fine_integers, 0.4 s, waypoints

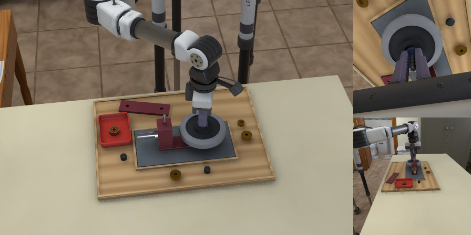R 721 112 108, 1 0 -100, 99 10 1, 13. Base. Camera 1763 281 1227, -67 -15 -73, -21 98 -1
72099,11158,10792,21001,23272,194,1298,0,0,0

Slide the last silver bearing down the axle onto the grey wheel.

72144,11144,13381,21026,23310,136,3398,15,0,-1
